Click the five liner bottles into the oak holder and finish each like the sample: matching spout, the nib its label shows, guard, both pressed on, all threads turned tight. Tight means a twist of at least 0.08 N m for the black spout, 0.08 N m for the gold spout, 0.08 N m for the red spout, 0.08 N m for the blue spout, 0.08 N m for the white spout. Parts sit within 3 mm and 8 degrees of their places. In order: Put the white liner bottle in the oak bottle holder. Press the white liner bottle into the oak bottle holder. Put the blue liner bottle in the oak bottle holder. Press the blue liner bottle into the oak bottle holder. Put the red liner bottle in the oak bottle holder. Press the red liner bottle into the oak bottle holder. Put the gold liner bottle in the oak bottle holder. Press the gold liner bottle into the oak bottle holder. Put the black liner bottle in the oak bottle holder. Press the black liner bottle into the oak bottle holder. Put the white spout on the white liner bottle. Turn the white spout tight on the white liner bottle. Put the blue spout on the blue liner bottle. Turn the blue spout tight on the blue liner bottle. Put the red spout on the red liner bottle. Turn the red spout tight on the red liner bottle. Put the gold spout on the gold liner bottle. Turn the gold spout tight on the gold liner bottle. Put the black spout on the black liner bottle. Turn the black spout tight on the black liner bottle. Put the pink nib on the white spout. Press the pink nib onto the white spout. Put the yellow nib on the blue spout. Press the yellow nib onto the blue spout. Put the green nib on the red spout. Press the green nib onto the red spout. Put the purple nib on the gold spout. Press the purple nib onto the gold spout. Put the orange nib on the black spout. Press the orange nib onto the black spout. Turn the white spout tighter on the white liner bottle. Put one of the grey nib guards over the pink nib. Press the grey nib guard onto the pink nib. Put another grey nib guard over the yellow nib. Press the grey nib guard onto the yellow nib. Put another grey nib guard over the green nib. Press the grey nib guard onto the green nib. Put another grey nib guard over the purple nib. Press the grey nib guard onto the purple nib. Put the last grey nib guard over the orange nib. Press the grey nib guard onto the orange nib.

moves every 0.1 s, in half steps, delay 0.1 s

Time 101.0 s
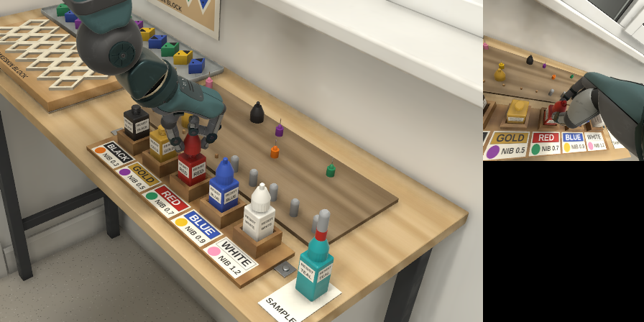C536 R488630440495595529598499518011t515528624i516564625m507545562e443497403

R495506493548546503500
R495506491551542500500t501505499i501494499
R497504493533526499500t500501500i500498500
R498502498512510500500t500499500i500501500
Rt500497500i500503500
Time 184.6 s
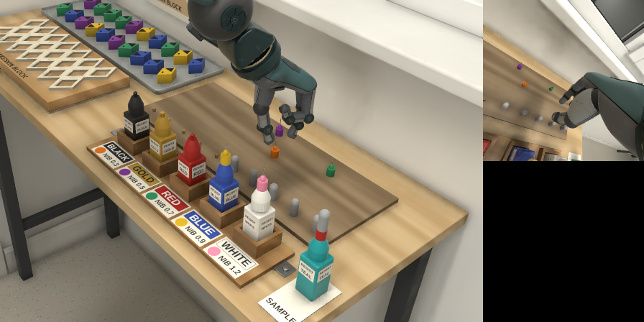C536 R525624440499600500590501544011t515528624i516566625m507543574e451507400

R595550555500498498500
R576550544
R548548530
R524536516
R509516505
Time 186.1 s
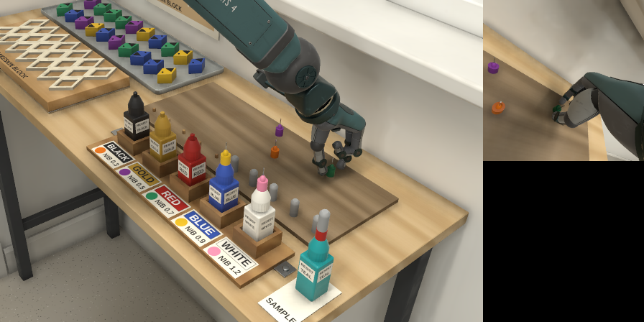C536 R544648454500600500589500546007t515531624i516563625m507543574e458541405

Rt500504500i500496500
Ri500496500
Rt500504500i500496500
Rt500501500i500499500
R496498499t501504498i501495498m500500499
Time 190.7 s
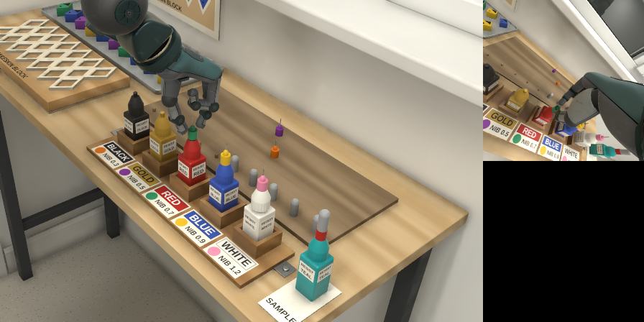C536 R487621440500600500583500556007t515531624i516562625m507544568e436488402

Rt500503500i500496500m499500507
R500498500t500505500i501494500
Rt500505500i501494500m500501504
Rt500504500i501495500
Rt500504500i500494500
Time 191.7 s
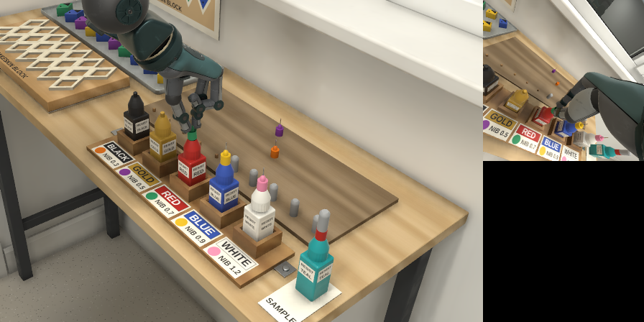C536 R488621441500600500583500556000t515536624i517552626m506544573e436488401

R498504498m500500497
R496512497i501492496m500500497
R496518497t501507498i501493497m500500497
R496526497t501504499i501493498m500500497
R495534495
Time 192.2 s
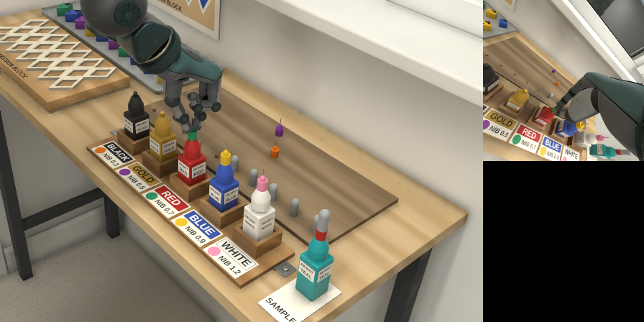C536 R488622441501600501583499556000t515538624i516554625m506544568e437489402

R495534495t501507498i502491497m500500497
R493536493
R493538493t501510497i502490496m500501498
R493534495t501508498i501492498
R495518495t500503499i500497499m500500501
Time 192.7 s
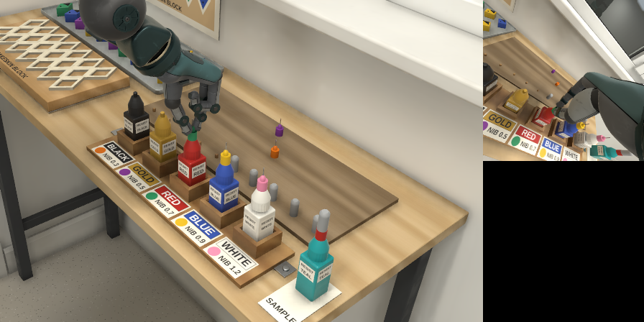C536 R488622441502600501583497556000t516537624i517553625m506544565e437489402

R496500497t500499500i500501500
R498496498t500496500i500503499
R500492498t500494500i500504499
R500476498t500491500i499510499m500499503
R500462500t500495500i498511500m500498504
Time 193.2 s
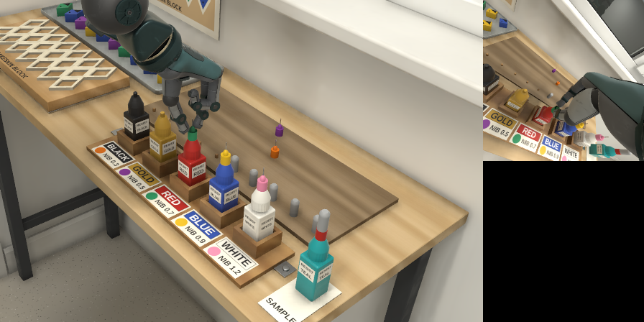C536 R488619440500600500583500556005t515531624i517559625m506544567e435487401

R500470500i499507501m500499504
Ri499501501m500499503
Rm500500502
Rm500500502
R502498502m500501502
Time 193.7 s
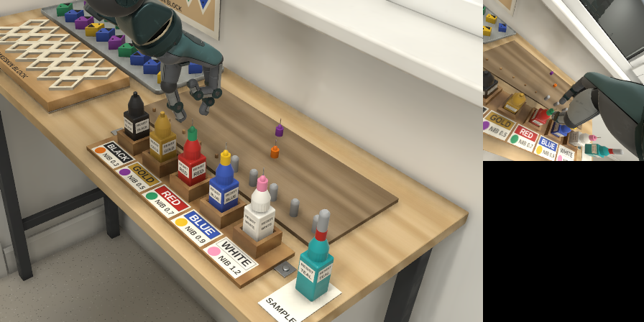C536 R488616440500600500583500556010t515529624i515566626m506542572e433484400

R512494512
R526494526500498500500
R545508547500496500500m500501501
R561524566500496500500
R573538578500496500500
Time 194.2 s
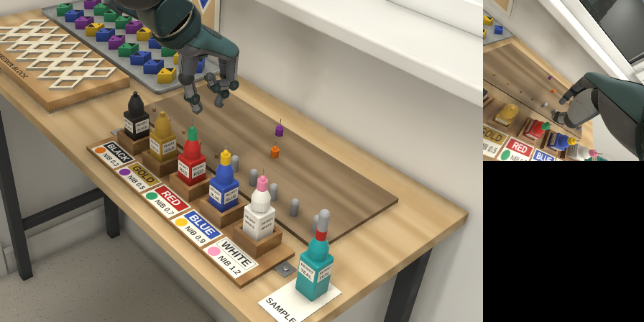C536 R497617450500600500582500558010t515529624i515565626m506543574e437490404

R578544583500496500500
R580548585
R580548587502498498500
R576550583502496498500
R570550573
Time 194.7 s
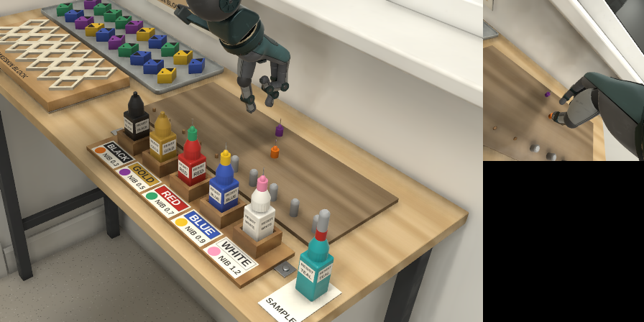C536 R518630472499600499580501560011t515529624i515565626m506543574e447515414

R552548555
R533542535
R516526517
hold
hold
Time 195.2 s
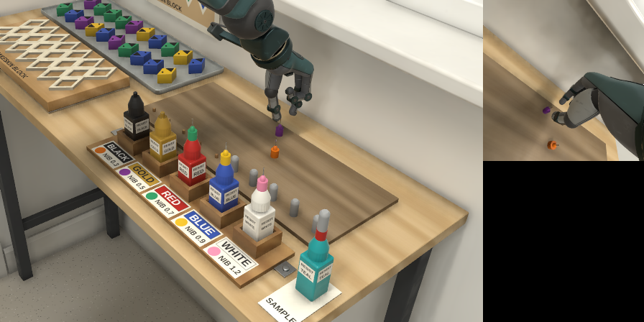C536 R526638480500600500579500561011t515529624i515565626m506543574e450532417

R500498500
hold
hold
R495520505500498500500
R492540511
R493548509500498500500
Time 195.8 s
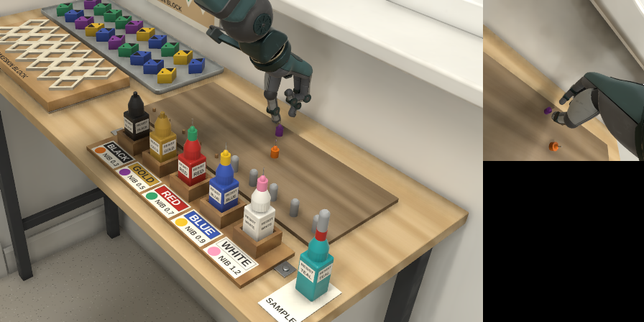C536 R525642482500600500579500561011t515529624i515565626m506543574e450536418

R497540506t500503501i501494500
R498524502
R498510500t500504500i501494500
R500502500t500505500i501494500
Rt499505500i500494500
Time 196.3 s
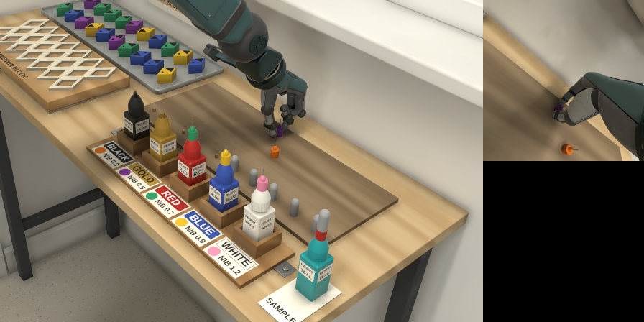C536 R524648483500600500579500562004t515532625i516559626m506544574e450541419

Rt500502499i500497499
Rt501506498i501494497m500500498
R498500498t501508497i501492496m500500497
R485488492i501492497m500500497
R469472481500498500500t501509498i501492498m500500497
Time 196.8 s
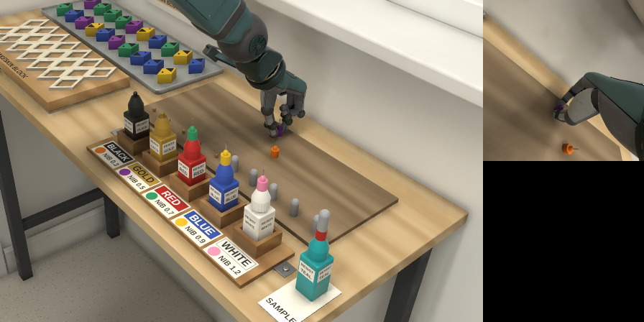C536 R523647482500600500579500562002t515533624i516557625m506544572e449538419

R442456467m500500497
R422450456500498500500m500500497
R409444448500496500500
R403442445498496502500m500500497
R399442444498496502500
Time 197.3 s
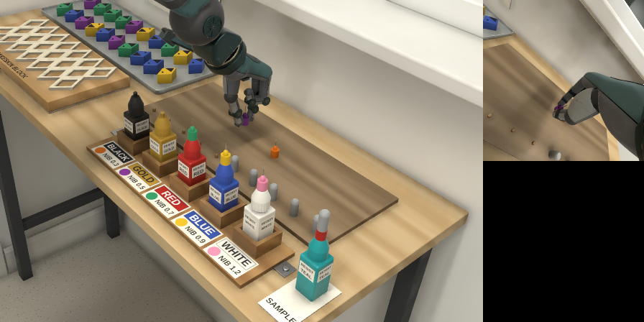C536 R503634470501600500577499564002t515533625i516558626m507544568e443510416

R399442444498496502500
R405446447500496502500m500500497
R413452450500496502500
R429466461498496502500
R449482474m500501498
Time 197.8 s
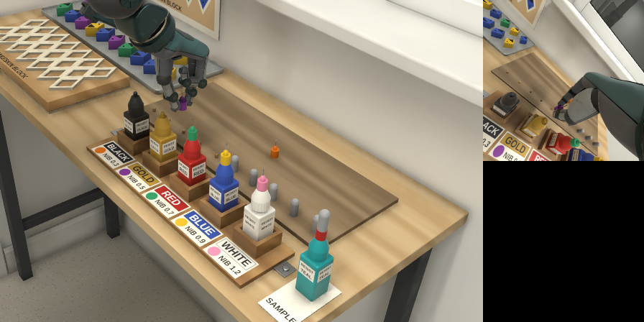C536 R479621456501600500574499567002t515533625i516558626m507544564e431489409

R472494486
hold
hold
R500500502500500500500
hold
hold
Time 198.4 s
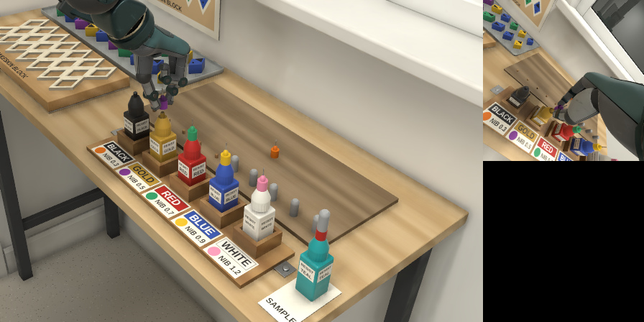C536 R476620455500600500574500567003t515533625i516558626m507545563e430487408

R499500504
R499502506500498500500
R497508506
R498514502
R500514500
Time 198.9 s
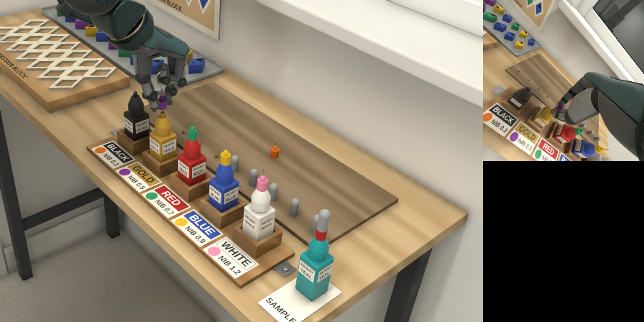C536 R475622456500600500574500568003t515533625i516558626m507545563e430488409

R500512500
R500510500
R500510500
hold
hold
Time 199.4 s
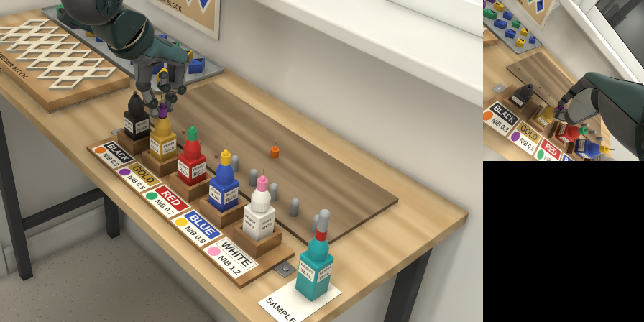C536 R475624456500600500574500568003t515533625i516557626m507545563e431490410

hold
hold
R500502500t501504499i501496499
Rt501500500i500500501
R500502500t500498500i500502500
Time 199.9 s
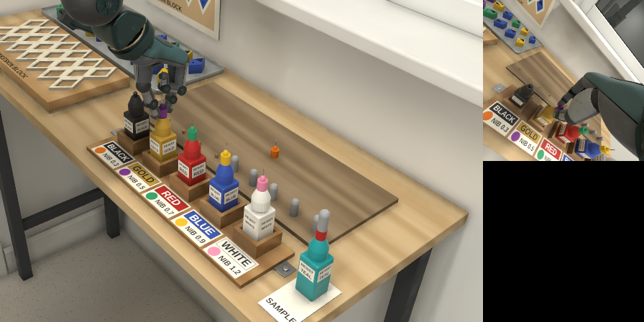C536 R475624455500600500574500568004t515533625i516558626m507545563e432490411

Rt500496500i499504499
Rt500496500i499504499
R500496500i499505500m500500501
R500486498t501500500m500500502
R499478496i500501500m500499507
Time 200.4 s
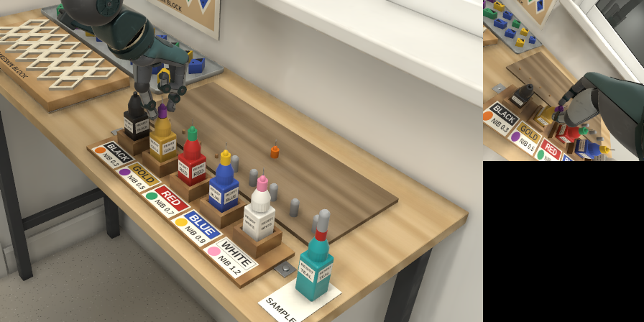C536 R475623456500600500574500568011t515529625i515563626m507545563e431489410

R499484496m500499504
Rt500501500m500499507
Rm499500505
Rt500506500i501494500m499500506
hold
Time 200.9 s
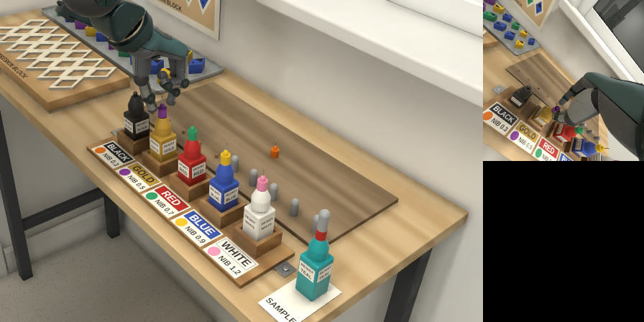C536 R475621455500600500574500568007t515531625i516563626m506544572e430488409

Rt500506500i501494500m500500502
Rt500506500i500494500
Rt500506500i500494500
Rt500502499i500496499
Rt500505497i501494497m500500499
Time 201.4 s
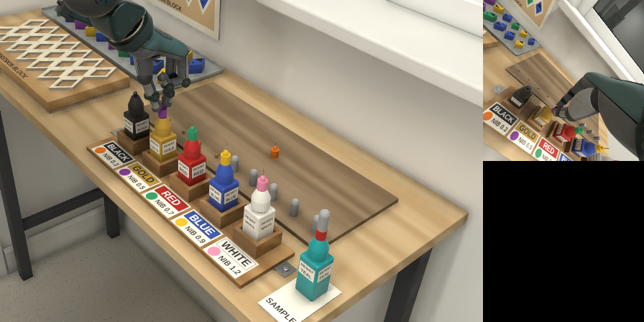C536 R475621455500600500574500568000t515537625i516556627m506544574e430488409

Rt501509496i502491496m500500497
Rt501511496i502491495
R498508498t501508498i501493498m500500497
R498516498t501507499i501494499m500500497
R499524496i501493498m500500497
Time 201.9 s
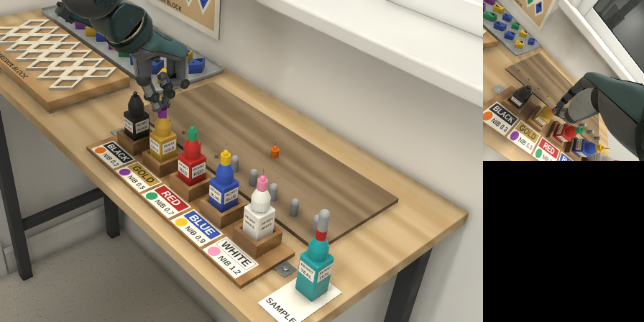C536 R475622455501600500574499568000t515538624i516555626m506544570e431488409

R497532495t501508498i501492497m500500497
R497536495t501509497i501491497m500500497
R495536493t501511497i502490497m500500497
Rt501512496i502489496m500500497
R497534495t501509497i501491497
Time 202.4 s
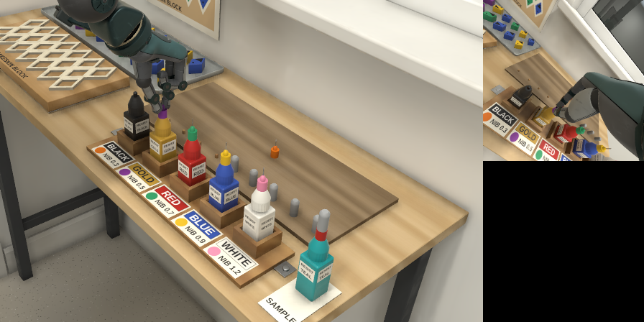C536 R475622455502600501574498568000t515538624i517554626m506544566e431489410

R498518498t500503499i500497499m500500501
R500500498t500499500i500501500
R500496498t500497500i500503500
R500492498t500495500i499505500
R500476498t500490500i498511499m500499503
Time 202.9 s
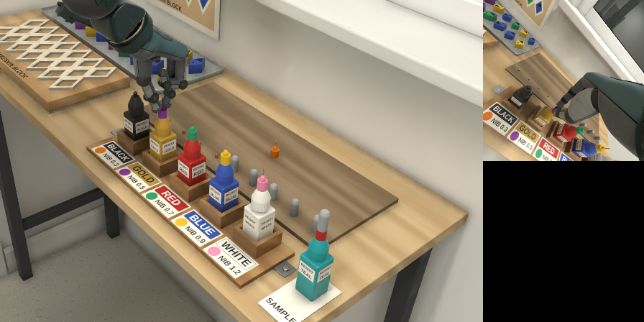C536 R475621455500600500574500568001t515535624i516557626m506544567e430488409

R500460500t501493500i499510499m500500505
R500470500t500496500i499506500m500500505
Rm500500504
R502500500m500500502
Ri500499500m500500502
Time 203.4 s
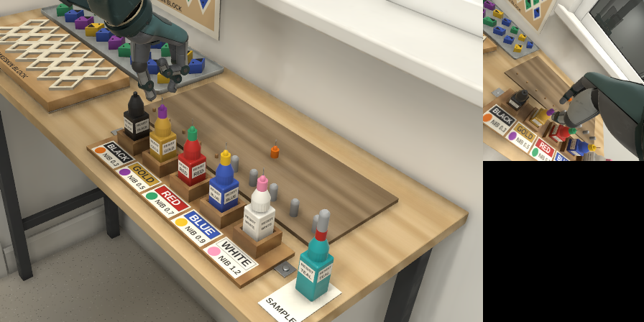C536 R475616455500600500574500568012t515528624i515566625m506543573e427484407

R502498500
R514496502500502500500
R532494505500504500500
R555508510500506500500
R575524513500508500500
